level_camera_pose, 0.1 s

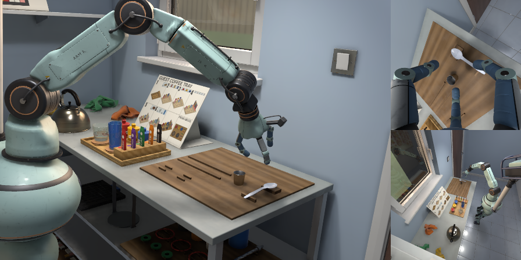R 230 397 1168, 37 87 33, -66 49 -57, 75, tips 0 -45 147, 40 23 146, -39 23 147. Base. Camera 560, 1 28 96, 100 -5 0
R558599542537587533434549443075t500500500i500500500m500500500 B500500500

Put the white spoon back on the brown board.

R560598536537587533434549443075
